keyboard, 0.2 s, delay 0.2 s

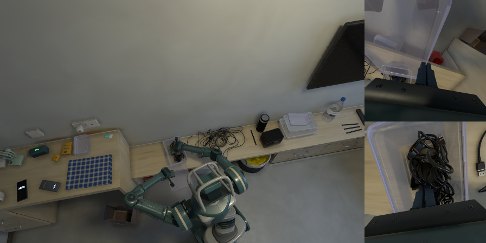R -190 1954 825, -20 97 14, 93 14 35, 4. L -231 1806 559, -4 99 14, -96 0 -29, 1. Base. Camera 1998, -6 86 50, 100 7 0

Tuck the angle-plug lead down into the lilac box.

R> x4 L> x1
